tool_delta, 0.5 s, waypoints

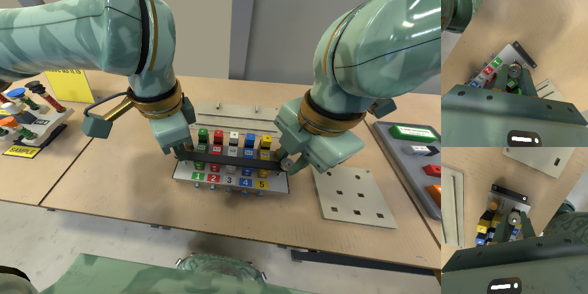R 140 267 149, 0 100 0, 42 0 -91, 25. L -89 266 180, 0 100 1, -45 0 90, 25. Base. Camera 365, 0 82 58, 100 0 0

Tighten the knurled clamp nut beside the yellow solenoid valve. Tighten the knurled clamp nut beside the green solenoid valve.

R500500499500500500475 L500500501500500517475 B500500500
